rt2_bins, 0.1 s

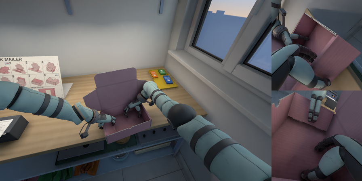R 566 -52 815, -30 5 -95, 11 99 2, 60, tips 15 4 105, 18 75 105, 6 79 103. L 497 95 840, 15 5 -99, -30 95 0, 48, tips 13 -9 105, 18 -70 105, 3 -70 105. Base. Head -7 33. Camera 144 -10 1379, 76 -10 -64, -12 -99 2

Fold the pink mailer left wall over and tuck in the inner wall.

0 128 128 128 128 128 128 68 128 128 128 128 128 128 128 128 128 128 129 128 128 126 128 136 128 128 128 128 128 128 128 128 128 128 128 128 128 128
